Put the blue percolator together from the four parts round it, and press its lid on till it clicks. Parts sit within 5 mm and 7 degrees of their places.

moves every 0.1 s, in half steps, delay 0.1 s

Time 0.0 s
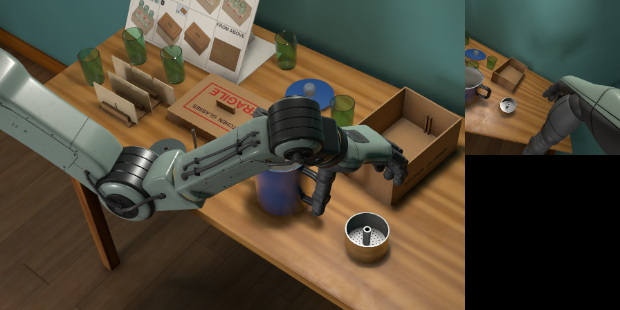C546 R529733454500600500582500557115t519487648i527625649m505626650r484626645e441725456

hold
Rm500498500
Ri497500500m500477498r500488501
Ri495500500m501448482r500451492
Ri493500499m502435455r502429465
Rm502452449r503438437
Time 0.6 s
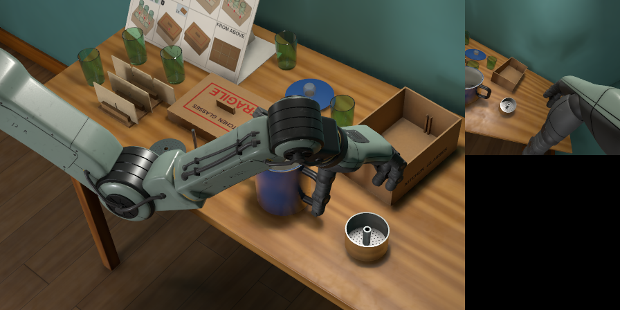C546 R529733454500600500582500557093t519487648i523624649m506574632r483578637e441725456

Rm502478463r503470443
Rm501495485
Rm501498492r500500491
Ri499500500m500500494r500500498
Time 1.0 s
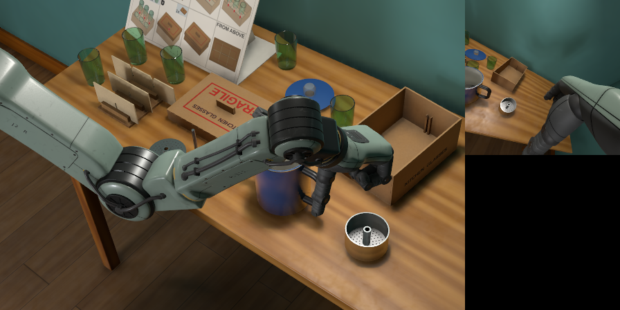C546 R529733454500600500582500557081t520487647i520621650m508553595r486548581e441725456

R493502508t500503501i500497500
R483506520t500507501i500494500m500500498
R467510539t500510501i500491500
R451516558t500511501i500491500
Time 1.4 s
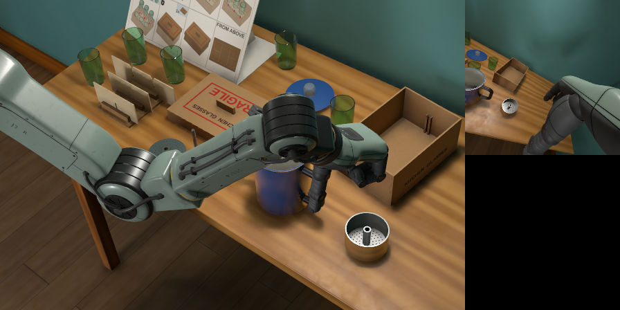C546 R525734458500600500582500557070t520494649i520614650m508553590r486548580e438729458

R442520573t500511500i500490500
R435522577500498500500t500511500i500489500
R435522580t500510500i500489500
R435522580501498502500t500510500i500489500
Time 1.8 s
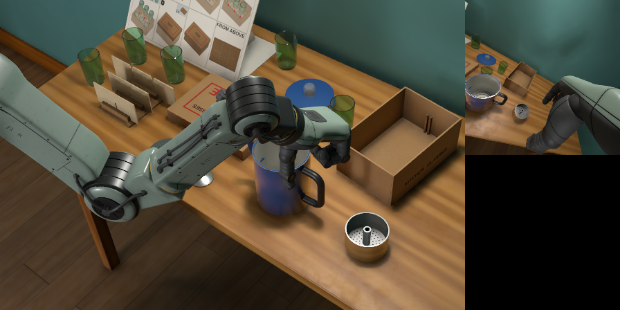C546 R513738473501600500582499557053t520506649i520602650m508553590r486548580e430737465

R432522580t500510500i500489500
R432522580501498502500t500509500i500489500
R435522580501496502500t500509500i500489500
R435522580t500510500i501489500
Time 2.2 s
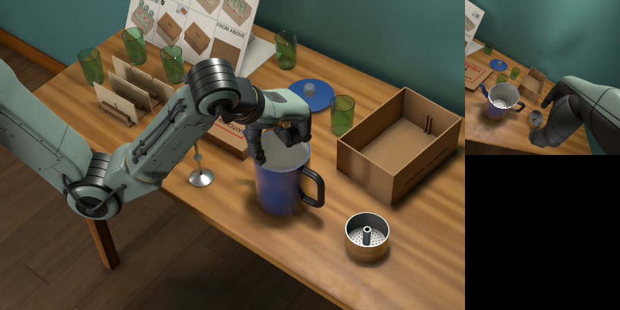C546 R499743491501600500581499558035t520517649i520589650m508552590r486548580e418746474

R433522581t500510500i500494500
R434522579501498502500t500510500i501495500
R434522579t500500499i500498500
R435522580501498502500t501509498i502487497m500500498r500500498
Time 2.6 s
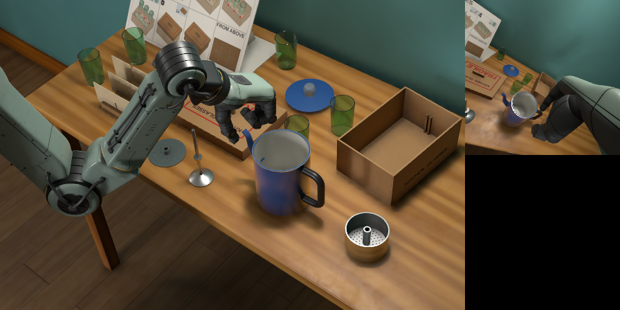C546 R482748510501600500581500559019t520529649i521580650m508552589r486548580e402754484

R435522580t500501500i500499500m499500500r500501500
R434522579501498502500t500503500m500500501
R434524579500496500500t499502501m500500501r500500501
R435528580t500511498i501490498m500500498r500500499
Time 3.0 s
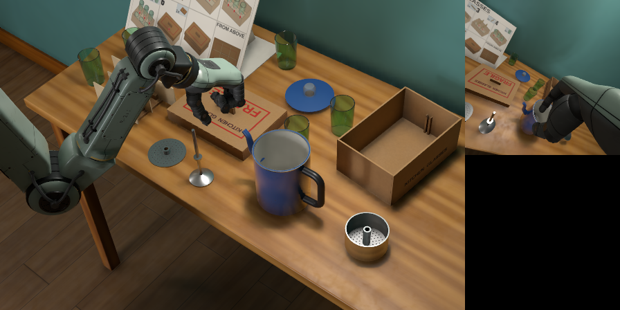C546 R469753526500600500580500560015t520531648i521578650m508552590r486549580e392757487

R439540572t500501500i500501500m500500499r500499500
R446552562t500503499i500498499
R465562543t500496501i499507501m500500502
R484564522m500500501
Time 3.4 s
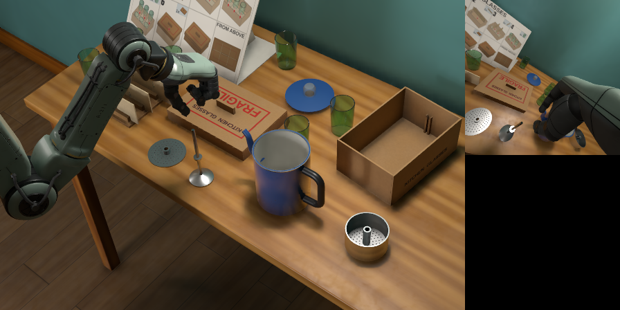C546 R456764542500600499579500561010t520535648i521576649m508552589r486548580e376760486

R496554505i499503501
R500538500
R499522498
R500508500
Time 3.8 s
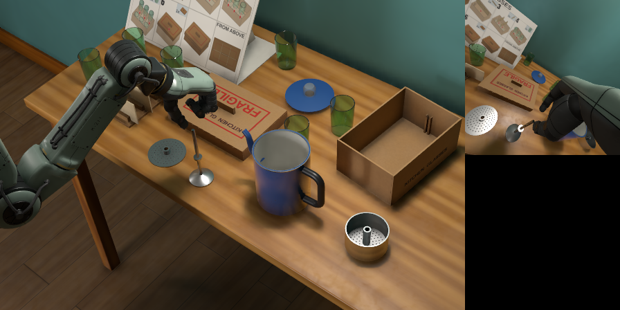C546 R455773543500600500579500561013t520534649i520579650m508553590r486548580e371760483

hold
hold
R500512500
R499526498
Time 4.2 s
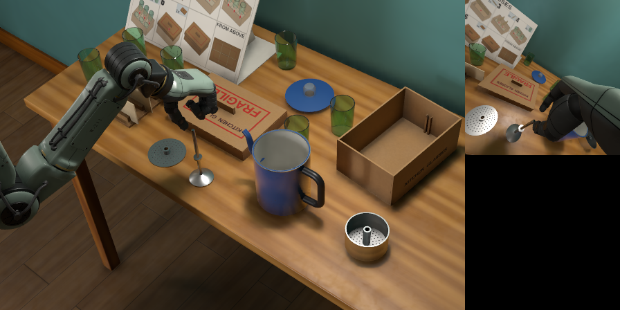C546 R455774543500600500579500561013t520534649i520579650m508552590r486548580e370760483

R499540498
R499548498
R499546498
R500540500
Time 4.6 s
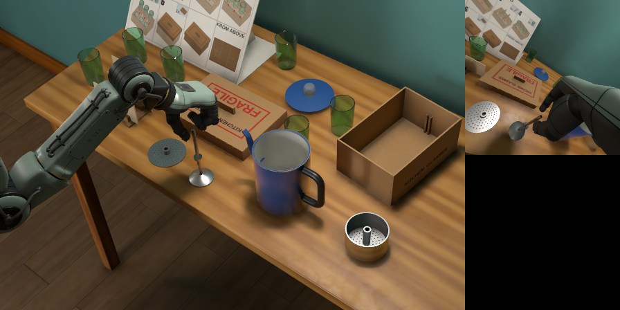C546 R455784542500600500579500561013t520534649i520579650m508552590r486548580e366760480

R500528500
R500520500
R500510500
hold
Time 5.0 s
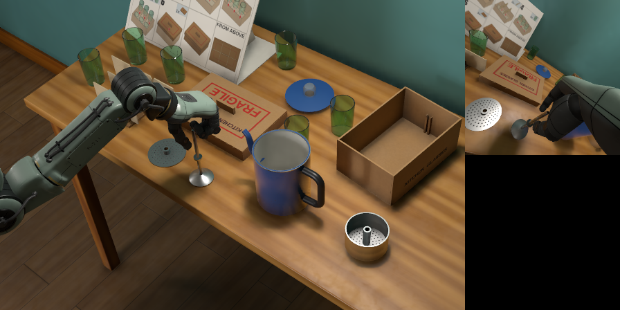C546 R455789542500600500579500561013t520534649i520579650m508552590r486548580e364760479

hold
Rt500502500i501497500
Rt500505500i501494500
Rt500505500i501494500
Rt499505500i500494500
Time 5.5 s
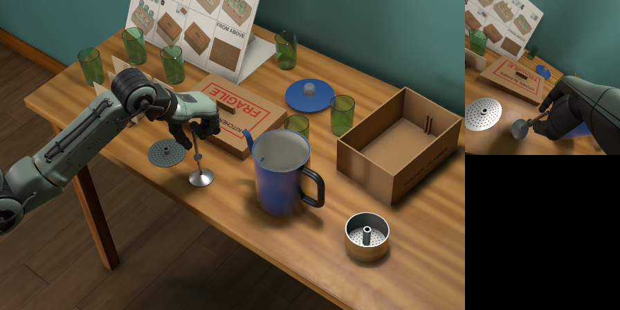C546 R455789542500600500579500561007t520537649i521574651m508552590r486548580e364760479

Rt499504500i500494500
Rt500504500i501494500
Rt500504500i501494500
Rt500504500i501494500
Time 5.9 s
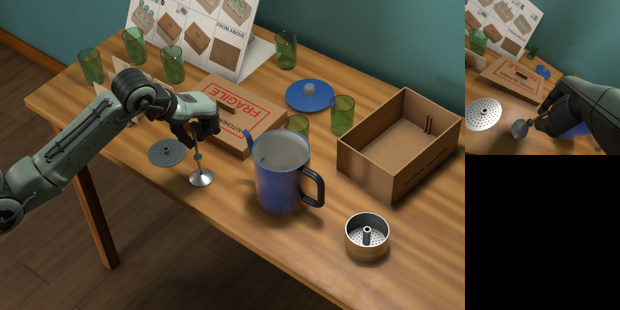C546 R455789542500600500579500561000t519541649i522568651m508552590r486548580e364760479

Rt501500500
Rt501504499i501495498m500500499r500500499
Rt501508497i501492496m500500496r500500497
Rt501512496i501491496r500500496
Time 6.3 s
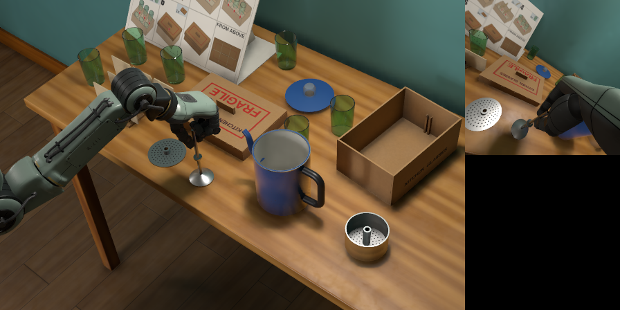C546 R455789542500600500579500561000t520542649i522565651m508553589r486548579e364760479

R500498500m500500496
R500486500i502490497m500500496r500500496
R500468500m500500496
R500444500t502509498i502489496m500500496r500500497
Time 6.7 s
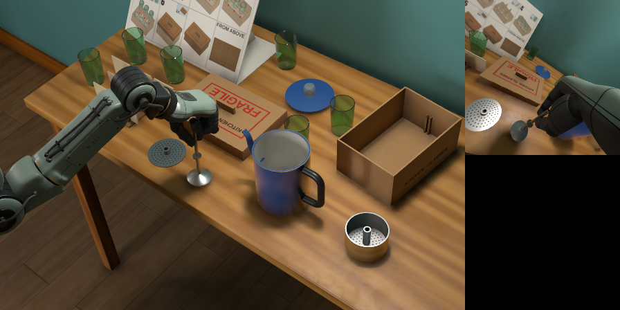C546 R455785542500600500579500561000t519544648i522565650m508553583r486548574e365760480

R500424500m500500496r500501497
R500408500501506502500
R502400499500512503500t503510497i501490497m500500497r500501497
R510396497498514501500m500501497r500501497
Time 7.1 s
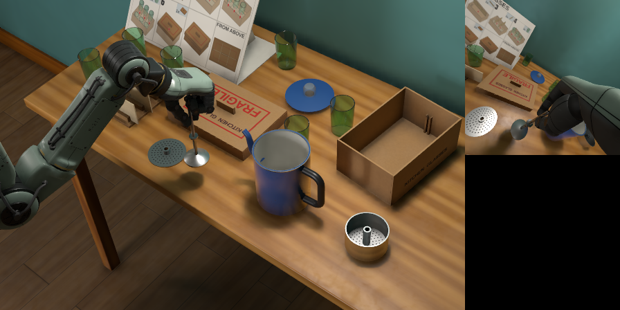C546 R455766542500600500582500557000t518543648i522565650m508553579r486549571e374760485

R522398493498514501500
R547414486498516501500
R569432476500516500500m500501499r500502499
R588458470501514502500
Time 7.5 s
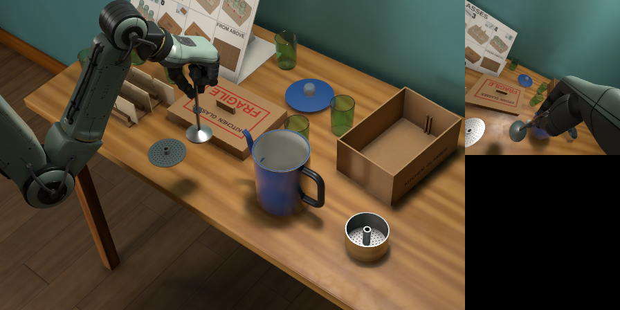C546 R465748539500600500588499547000t519544648i522565651m508554576r486550568e392757494

R597480466498514501500
R598492465497516500500
R592498467499516498500
R583500471500510497500
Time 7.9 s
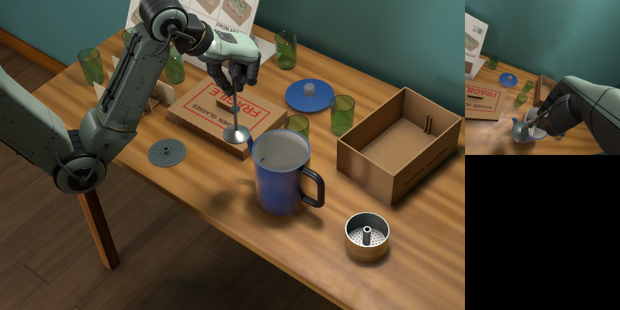C546 R486745532499600500593501537000t519544648i522565651m508555576r486552568e406751496

R573500474500506497500
R561500478
R548502484
R535504490
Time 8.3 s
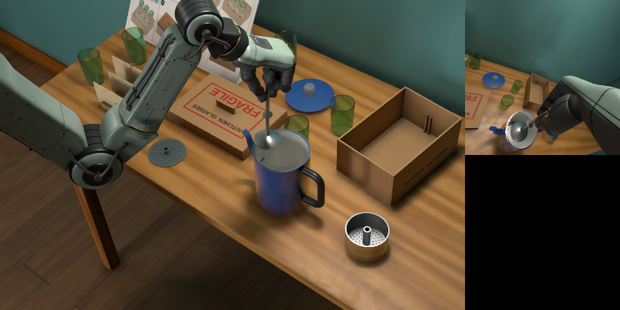C546 R498745527499600500594500535000t519544648i522565651m508555576r486552568e413749495

R521504495
R509502496
R502500499500500500500
R500500500
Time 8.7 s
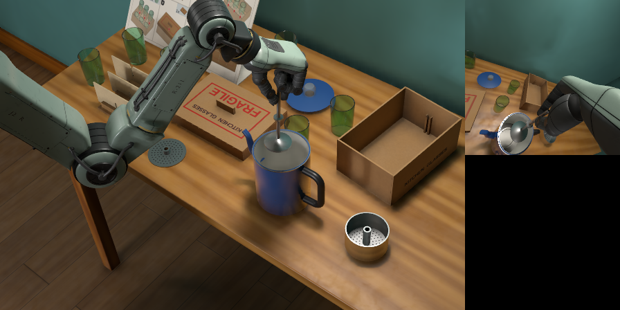C546 R502746526500600500594500535000t519544648i522565651m508555576r486552568e416747494

hold
R500502500
R497510500500500497500
R497520500
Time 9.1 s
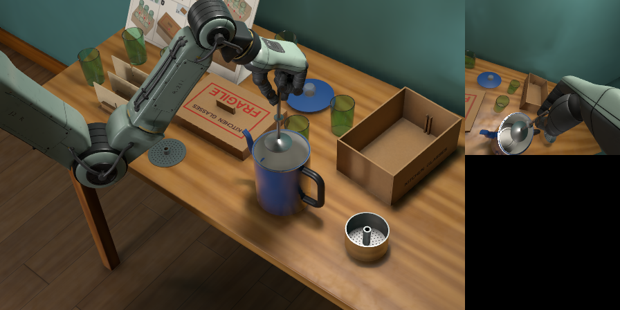C546 R502747526500600500594499535000t519544648i522565651m508555576r486552568e415748494

R496534498500500497500
R496548498502500496500
R496560498502500493500
R497564500502500493500
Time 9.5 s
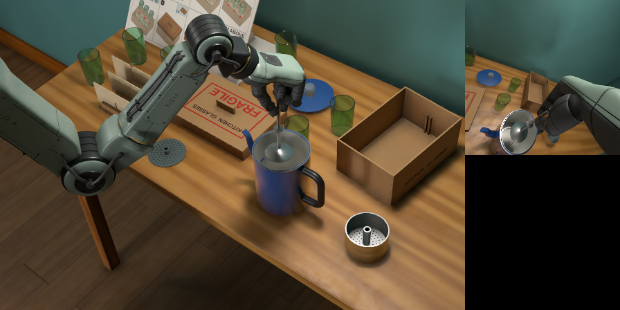C546 R502757526503600501594496535000t519544648i522565651m508555576r486552568e407752492

R498562501
R500558500
R500550500
R500540500
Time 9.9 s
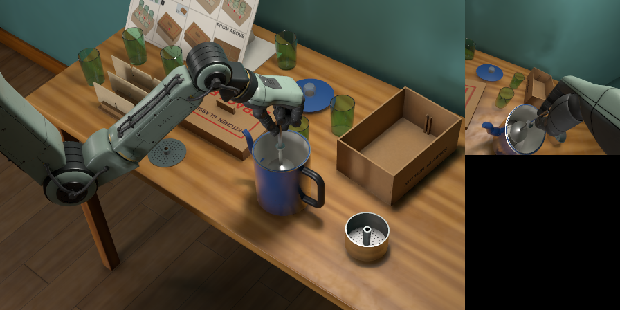C546 R502770526505600502594495535000t519544648i522565651m508555576r486552568e400755490

R498528501
R497518500
R499510498
hold
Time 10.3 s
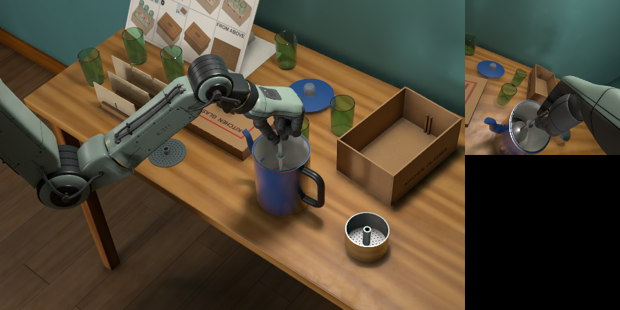C546 R502774526505600502594495535000t519544648i522565651m508555576r486552568e397756489

hold
hold
R501510502
R503524500
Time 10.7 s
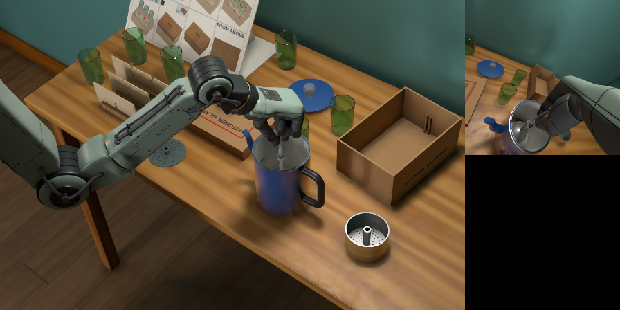C546 R502774526505600502594495535000t519544648i522565651m508555576r486552568e397756489

R502536499t504510497
R502540499
R502538499
R500536500
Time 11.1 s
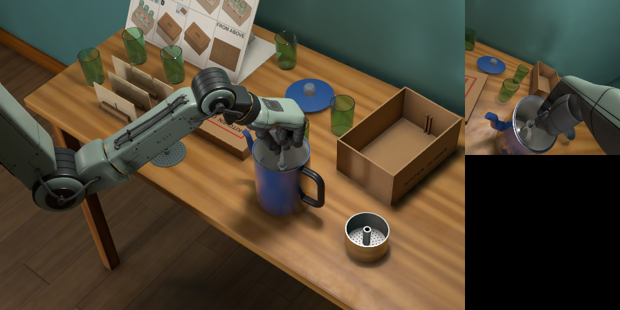C546 R502783525505600502594495535000t520544648i522565651m508555576r486552568e395756488

R500528500
R500518500
R500508500
hold
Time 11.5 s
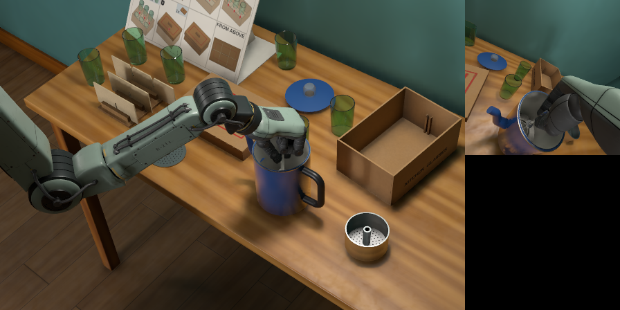C546 R502788525505600502594495535000t520544648i522565651m508555576r486552568e393757488

hold
R500502500t501505499i501495498
Rt499500500i500499500
Rt500499500i500501500
hold
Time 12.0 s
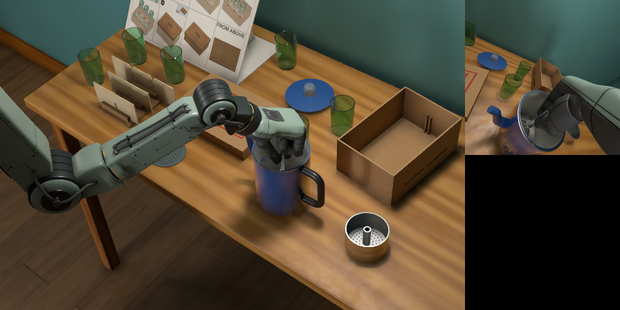C546 R502788525505600502594495535000t519542649i522566651m508555576r486552568e393757488

Rt501499500i500501500
R500498500i500502500
R500486500t501495500i499506500m500500501r500500501
R500472500t500491500i498510499m500501504r500498505
R502452499500502500500t500489500i498512499m500498508r500497508
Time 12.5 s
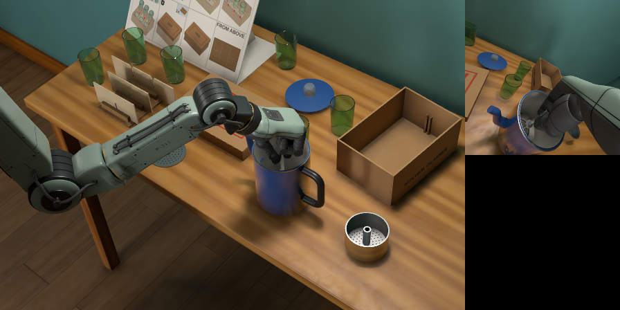C546 R502786525505600502594495535004t520539649i522570651m508555576r486552568e394757488

R505436496t500493500m500498509r500497508
R516422488500506503500t500497500m500498507r500499506
R529416476500510503500t500501500m500500503r500500504
R549430459500510503500m500500503
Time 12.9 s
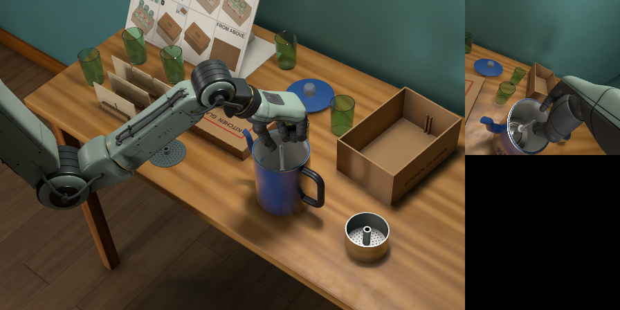C546 R504774524505600502594495533016t520531649i520580650m508553586r486548577e399755489

R566452444500510503500r500500502
R576474434500510503500
R579490432498512501500m500500502
R581498431498512501500
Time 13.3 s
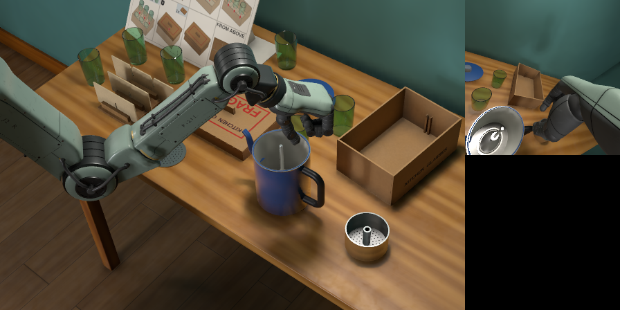C546 R519762511502600501597497524015t520532649i520580650m508552588r486548580e417747487

R579504432498510501500
R576518434498510501500
R569536439500512500500
R556562451499512498500
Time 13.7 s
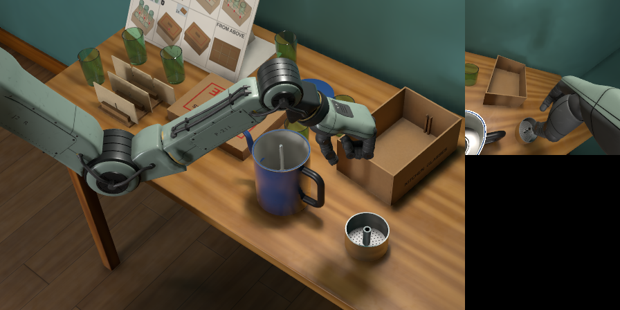C546 R534764498500600501598500517015t520532649i520580650m508552590r486548580e427741484

R540584466499512498500
R520596483499510498500
R506596495499506498500
R500586503
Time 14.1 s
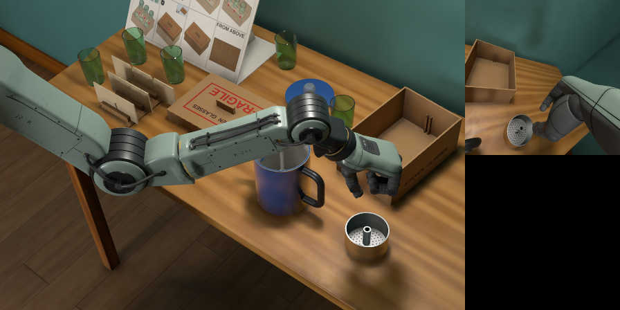C546 R544783489499600501600501508015t520532649i520580650m508552590r486548580e429739481

R498572504
R497552502499500498500
R498532501
R498516501
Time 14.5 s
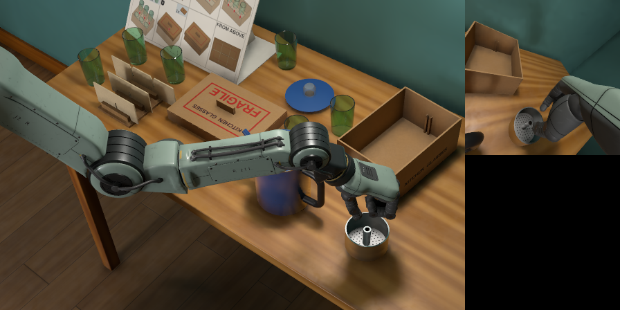C546 R544796489499600500600501508015t520532649i520580650m508552590r486548580e428740481

R498506501
hold
hold
R500516500
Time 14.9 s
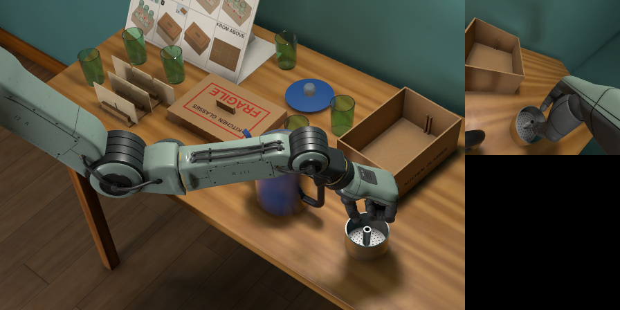C546 R544798490500600500600500508015t520532649i520580650m508552590r486548580e428740482

R500534500
R497544500
R499544498
R499538498
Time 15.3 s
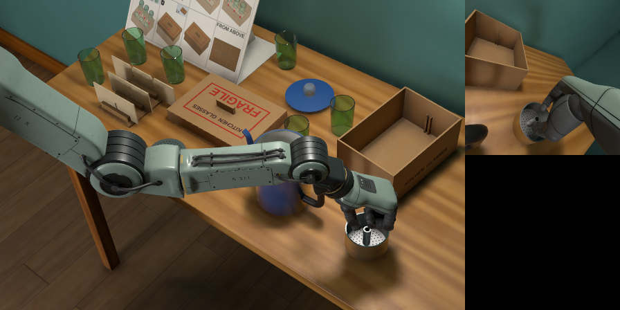C546 R544806489500600500600500508015t520532649i520580650m508552590r486548580e428740481

R500526500
R500512500
hold
hold
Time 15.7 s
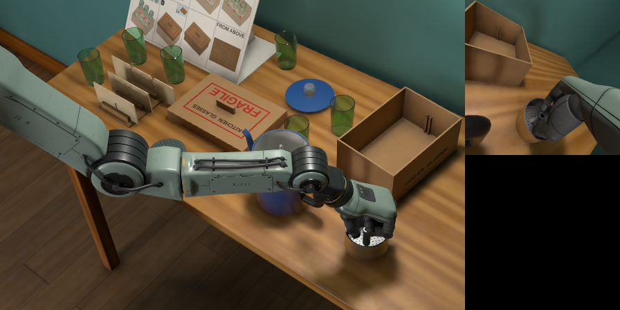C546 R544810489500600500600500508015t520532649i520580650m508552590r486548580e429740481

Rt500504500i500498500
Rt500505500i500496500
Rt500505500
Rt500504500i501496500
Rt500504500i501496500
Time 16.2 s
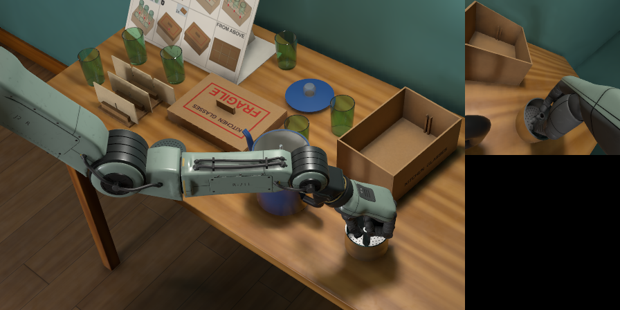C546 R544810489500600500600500508008t520537649i521577650m508552590r486548580e429740481

Rt500504500i501496500
Rt500505500i500496500
Rt500505500i500496500
Rt500502499i500498499
Rt500509497i501492497m500500497r500500498
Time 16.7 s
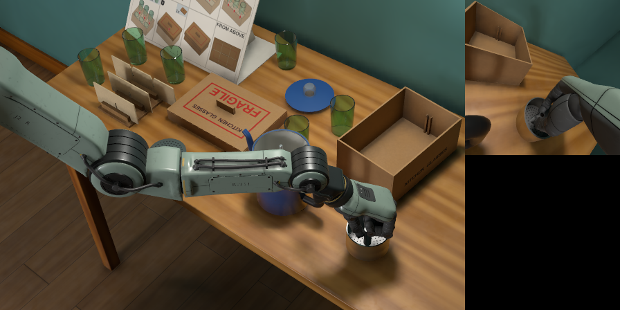C546 R544810489500600500600500508003t520541649i521573650m508552590r486548580e429740481

Rt501515495i502486495m500499496r500500496
Rt502517494i503484495
R500492500m500500496r500500496
R500478500m500500496r500500497
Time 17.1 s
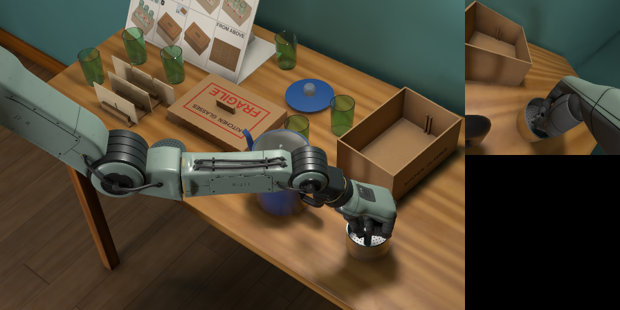C546 R544810489500600500600500508000t518543648i522571649m508552586r486549576e429740481

R500458500i502484495m500500496r500500497
R501434502m500500496r500501497
R498416501500498500500
R498402501500494500500t505516495m500500496r500501497
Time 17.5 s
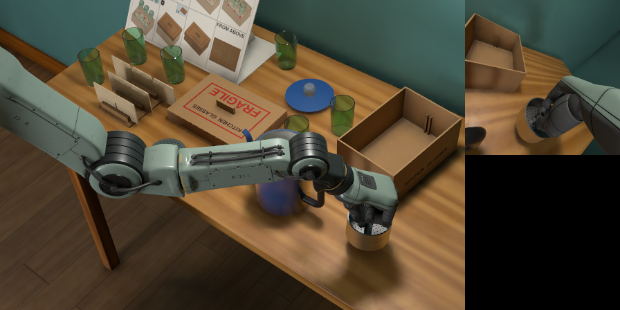C546 R544799489500600500600500508000t518543648i522571650m508552581r486549572e428741481

R500396500501492502500
R500394500501490502500i502485494m500501497r500501497
R492396506498488501500
R480400517498488501500
